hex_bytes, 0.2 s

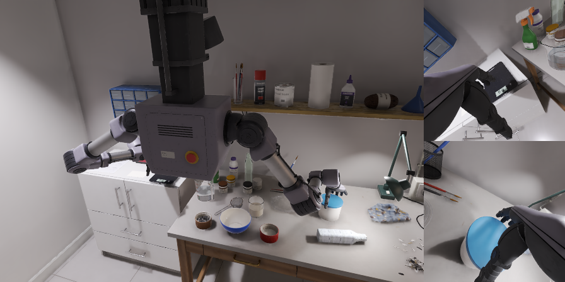R 575 849 1164, 0 100 0, 64 0 77, 96, tips 15 -26 117, 28 122 116, 5 120 121, -18 121 113, -42 113 96. L -380 738 1383, 0 100 0, -32 0 -95, 96, tips 15 12 123, 26 -105 124, 5 -106 125, -16 -106 122, -40 -102 103. Base. Camera 948, -2 38 92, 100 5 0

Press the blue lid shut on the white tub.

7F981D76D8008008000008007DD7ED800800800800800800800800800800800800800800800800800800000800800800800800800800800800800800800800800800800800800
